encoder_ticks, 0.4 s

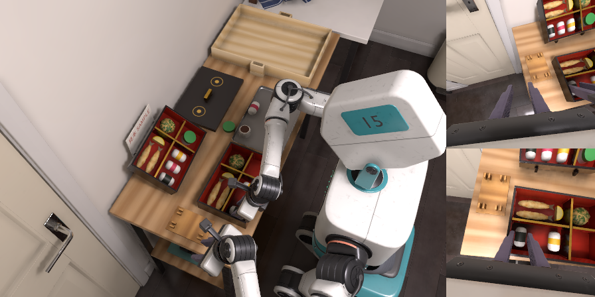R joints 98 -6 -94 100 -102 90 107, 383 101 44, 34 -1 -94, -2 -100 0, 34. L joints 137 81 -118 137 -95 78 51, 413 297 139, 50 -5 -87, -10 -99 0, 40. Torso joints 271. Camera 168 577 1294, 25 -46 -85, -90 -43 -3
3164,1982,978,3184,888,3069,3270,34,3606,2968,707,3609,972,2938,2624,40,271

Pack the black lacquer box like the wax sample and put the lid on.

3201,2016,1022,3197,935,3114,3288,41,3606,2967,707,3609,972,2938,2625,40,271
